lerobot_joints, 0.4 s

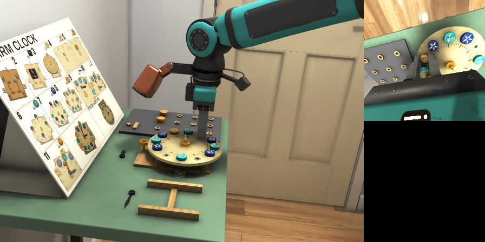R joints 35 4 109 0 67 -31, 561 -353 49, 0 0 -100, 9 100 0, 20. Camera 602 520 439, 1 -92 -39, -100 -3 6
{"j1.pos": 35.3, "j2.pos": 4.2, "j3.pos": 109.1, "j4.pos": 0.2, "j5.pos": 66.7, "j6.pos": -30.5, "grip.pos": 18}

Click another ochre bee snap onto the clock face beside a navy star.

{"j1.pos": 35.2, "j2.pos": 4.0, "j3.pos": 109.2, "j4.pos": -0.1, "j5.pos": 66.5, "j6.pos": -30.3, "grip.pos": 31}
